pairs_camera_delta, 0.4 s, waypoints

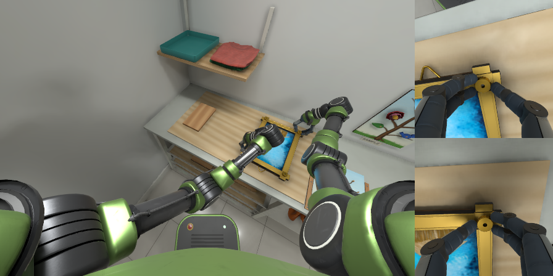R 576 -43 861, 3 58 81, 87 38 -31, 21, tips 0 -19 146, 12 19 146, -12 19 147. L 220 83 774, 2 60 80, -66 -59 46, 20, tips 0 19 145, 12 -18 147, -12 -18 146. Base. Head 0 55. Camera 1538, 0 -57 -82

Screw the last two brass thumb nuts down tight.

R: position x=+1 y=-1 z=+2 rotation rx=-0.1 ry=+32.9 rz=+46.9 grip=-18 thumb thumb_x=+0 thumb_y=+6 thumb_z=-3 index index_x=+0 index_y=-3 index_z=-1 middle middle_x=+0 middle_y=-5 middle_z=-1 | L: position x=+1 y=-1 z=+1 rotation rx=+0.1 ry=+33.0 rz=+46.8 grip=-18 thumb thumb_x=+0 thumb_y=-7 thumb_z=-3 index index_x=+0 index_y=+6 index_z=-2 middle middle_x=+0 middle_y=+5 middle_z=-2 | base forward=+0 left=+0 turn_left=+0.0 | head pan=+0.0 tilt=-0.1
